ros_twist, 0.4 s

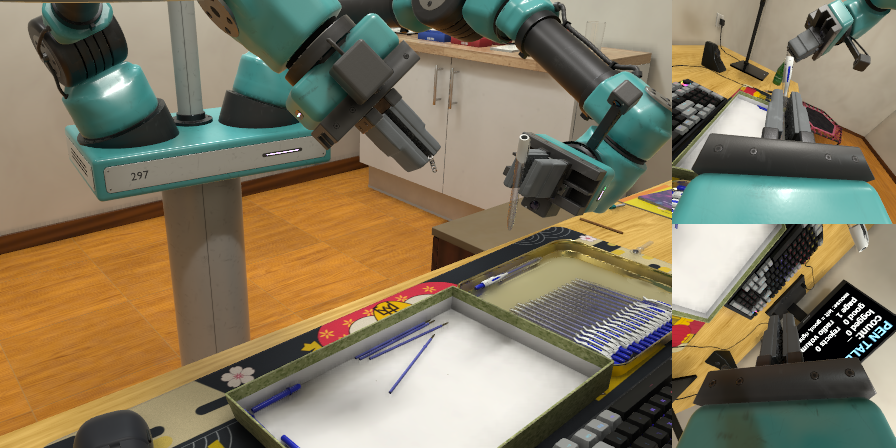R 876 -105 255, 50 52 -69, 1 80 60, 4. L 851 58 199, 27 -94 22, -94 -21 26, 8. Camera 1281 -421 404, -79 47 -39, 51 86 0

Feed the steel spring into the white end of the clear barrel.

right_twist: {linear: {x: -0.005, y: -0.019, z: 0.060}, angular: {x: -0.26, y: -0.39, z: 0.47}}
right_gripper: {position: 0.005}
left_twist: {linear: {x: 0.001, y: -0.137, z: 0.000}, angular: {x: 0.00, y: 0.00, z: 0.00}}
left_gripper: {position: 0.005}
